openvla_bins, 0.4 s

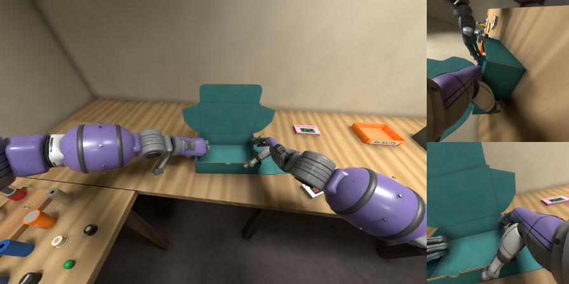R 137 39 528, -63 28 72, 42 -66 62, 96, tips 15 -19 120, 24 108 122, 4 111 122, -12 112 118. L -55 38 590, 9 10 99, -100 4 8, 7, tips 15 -32 124, 21 -53 126, 5 -55 125, -13 -54 122. Base. Head 0 46. Camera 473, 0 -69 -72

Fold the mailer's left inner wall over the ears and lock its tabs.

128 128 128 128 128 128 255 128 128 128 128 129 128 128 128 128 128 128 128 128 129 129 129 128 128 0 127 129 128 128 128 128 127 128 128 128 128 128 128 128 128 128 128
